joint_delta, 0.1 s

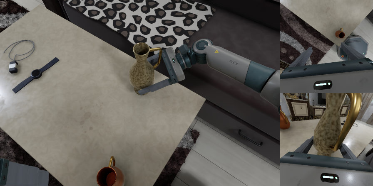R joints 64 0 -76 33 -41 60 -95, 727 183 574, -9 94 -34, 100 9 0, 100. L joints 2 115 13 123 118 -88 35, 393 457 869, 0 0 -100, 0 -100 0, 128. Torso joints 424. Camera 349 226 1206, 45 -6 -89, -17 -99 -2

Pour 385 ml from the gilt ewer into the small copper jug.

R508516496539497485525490 L502499499502500499501500
